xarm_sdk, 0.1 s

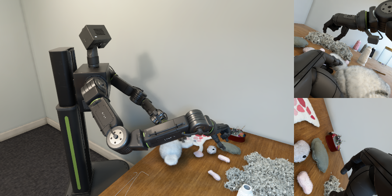R 616 -491 88, 53 -24 -81, 65 74 21, 22, tips 13 16 104, 13 65 105, 5 37 62, -8 34 56, -18 32 51. L 423 -396 48, -31 -90 -30, -92 36 -14, 81, tips 13 11 103, 18 -89 104, 3 -90 105, -11 -90 102, -24 -88 86. Camera 221 -1095 537, 11 93 -35, 99 -13 -1
right.set_servo_cartesian([615.8, -491.0, 87.8, 165.9, 32.8, 131.0])
right.set_gripper_position(234)
right.move_thumb(13.1, 16.1, 104.5)
right.move_index(13.0, 64.7, 105.2)
right.move_middle(5.1, 37.0, 62.4)
right.move_ring(-8.4, 34.0, 55.6)
right.move_little(-17.8, 32.3, 50.7)
left.set_servo_cartesian([422.8, -396.4, 47.6, -154.7, -70.4, -135.5])
left.set_gripper_position(850)
left.move_thumb(12.7, 10.5, 103.2)
left.move_index(17.7, -89.0, 104.3)
left.move_middle(3.3, -89.5, 105.2)
left.move_ring(-10.5, -90.1, 102.1)
left.move_little(-23.6, -87.9, 85.7)

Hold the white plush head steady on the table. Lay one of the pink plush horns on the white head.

right.set_servo_cartesian([615.5, -490.7, 73.6, 165.8, 33.3, 130.9])
right.set_gripper_position(210)
right.move_thumb(13.0, 16.4, 104.5)
right.move_index(13.0, 60.7, 105.2)
right.move_middle(5.2, 37.0, 63.0)
right.move_ring(-8.4, 33.7, 56.5)
right.move_little(-17.3, 32.3, 51.3)
left.set_servo_cartesian([422.5, -396.8, 47.4, -154.7, -70.4, -135.5])
left.move_thumb(12.6, 10.3, 103.3)
left.move_middle(3.3, -89.5, 105.3)
